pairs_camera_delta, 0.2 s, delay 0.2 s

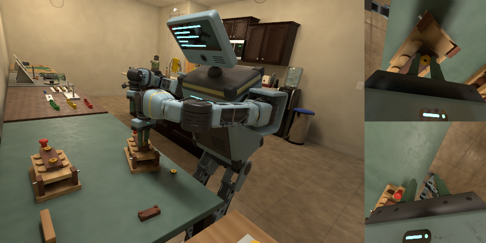R -300 -76 1223, -10 94 31, 25 -28 93, 45. L -183 100 924, -10 94 31, -61 19 -77, 25. Base. Camera 512, 10 -94 -31

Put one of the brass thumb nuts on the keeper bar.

R: position x=+0 y=+0 z=+0 | L: position x=+0 y=+1 z=+0 rotation rx=+0.0 ry=-0.1 rz=-0.1 grip=+14
